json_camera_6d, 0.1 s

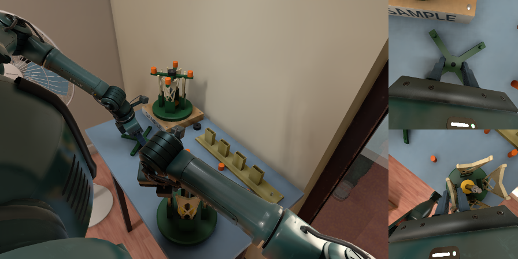R -61 139 590, -3 47 88, 100 5 1, 20. L -199 34 904, 25 63 74, 50 57 -65, 40. Base. Camera 1430, 4 -77 -64
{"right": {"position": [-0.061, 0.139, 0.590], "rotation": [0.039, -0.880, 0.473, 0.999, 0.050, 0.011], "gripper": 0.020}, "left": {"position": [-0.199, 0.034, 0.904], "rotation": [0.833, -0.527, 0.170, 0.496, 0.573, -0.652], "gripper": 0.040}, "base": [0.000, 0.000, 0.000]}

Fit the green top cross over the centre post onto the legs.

{"right": {"position": [-0.061, 0.128, 0.581], "rotation": [0.039, -0.880, 0.473, 0.999, 0.050, 0.010], "gripper": 0.020}, "left": {"position": [-0.198, 0.025, 0.894], "rotation": [0.828, -0.532, 0.175, 0.504, 0.571, -0.649], "gripper": 0.028}, "base": [0.000, 0.000, 0.000]}
